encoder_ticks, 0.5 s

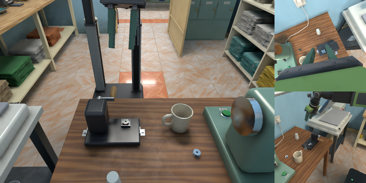R joints -14 91 -11 -65 -154, 758 127 351, 45 -7 -89, -17 -99 0, 42. Torso joints 879. Camera 1205 163 548, -78 1 -63, 1 100 0
1891,91,1919,1303,296,42,879

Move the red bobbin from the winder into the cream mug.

1891,93,1922,1300,295,42,831
